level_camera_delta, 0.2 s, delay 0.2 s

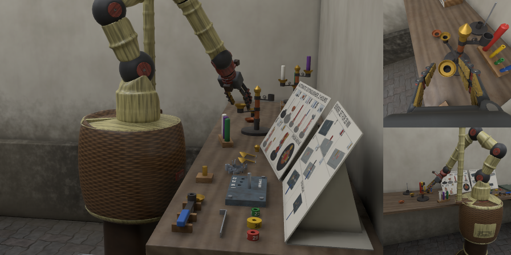R 210 347 2061, 34 71 62, 88 0 -48, 65. Camera 499, 0 22 98, 100 1 0

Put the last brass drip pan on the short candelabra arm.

R492470481500503500500
